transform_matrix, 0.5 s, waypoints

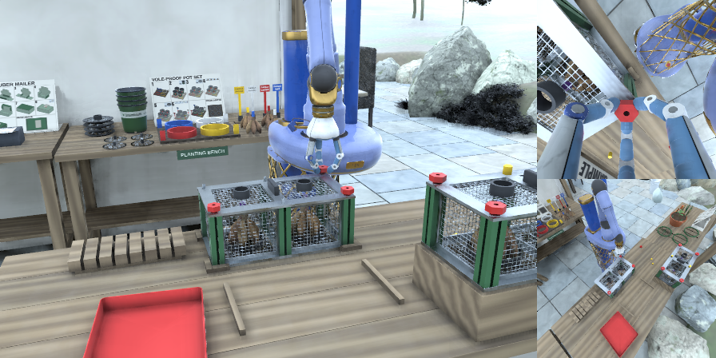R 323 -111 163, 1 -1 -100, -38 93 -1, 23, tips 0 -19 145, 17 10 145, -17 10 145. Base. Camera 1537 -595 584, -91 24 -33, 27 96 -3
matrix: -0.926 -0.378 0.013 0.323 -0.378 0.926 -0.008 -0.111 -0.009 -0.013 -1.000 0.163; gripper: 0.023; thumb: 0.000 -0.019 0.145; index: 0.017 0.010 0.145; middle: -0.017 0.010 0.145
base: 0.000 0.000 0.000

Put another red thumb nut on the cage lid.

matrix: -0.878 0.479 0.016 0.323 0.479 0.878 -0.006 -0.110 -0.017 0.002 -1.000 0.161; gripper: 0.008; thumb: 0.000 0.003 0.133; index: -0.011 -0.006 0.126; middle: 0.012 -0.007 0.125
